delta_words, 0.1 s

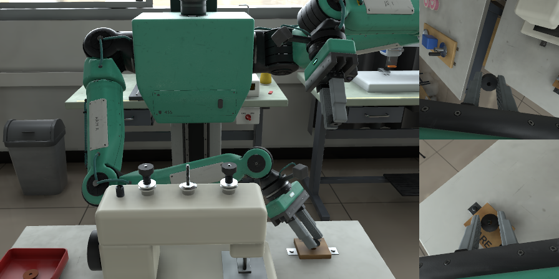R 227 539 709, 58 71 -40, -57 0 -82, 28. L 210 222 614, 1 74 -67, -15 66 74, 23. Base. Camera 576, 0 39 92, 100 0 0

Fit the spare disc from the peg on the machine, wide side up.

R right 0 tipaway 0 close 6 L right 0 close 11 B500500500
